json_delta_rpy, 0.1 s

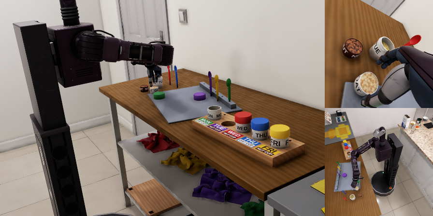R 469 218 65, -1 0 -100, 67 75 -1, 67, tips 13 0 104, 20 79 105, 5 79 105, -8 34 55, -18 33 50. Base. Camera -275 -1372 549, 42 84 -34, 88 -47 -9

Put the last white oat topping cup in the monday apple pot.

{}
